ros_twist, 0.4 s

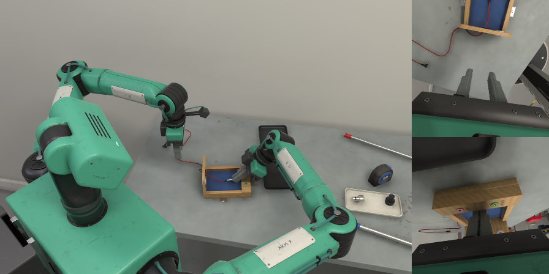R 575 65 33, -44 47 -76, -72 -69 -1, 2. L 446 198 168, -1 0 -100, -72 -70 1, 30. Base. Camera -95 -530 1047, 50 54 -68, 71 -71 -5

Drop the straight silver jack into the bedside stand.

right_twist: {linear: {x: -0.001, y: 0.001, z: 0.000}, angular: {x: 0.00, y: 0.00, z: 0.00}}
right_gripper: {position: 0.034}
left_twist: {linear: {x: 0.000, y: 0.000, z: 0.000}, angular: {x: 0.00, y: 0.00, z: 0.00}}
left_gripper: {position: 0.030}
cmd_vel: {linear: {x: 0.000, y: 0.000}, angular: {z: 0.000}}
